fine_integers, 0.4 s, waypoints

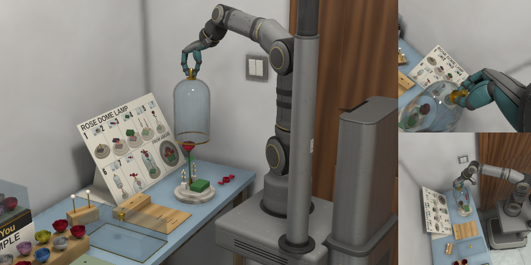R 470 -94 430, 7 0 -100, 100 6 7, 11, tips 13 27 104, 20 50 105, 5 51 106. Base. Camera -621 1214 867, 59 -73 -35, -78 -63 -2
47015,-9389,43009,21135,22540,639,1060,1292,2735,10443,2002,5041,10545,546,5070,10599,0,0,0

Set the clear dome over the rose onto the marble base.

46770,-9519,28733,21306,22712,416,0,1485,4276,9975,1825,4238,10225,446,4269,10199,-2,1,0
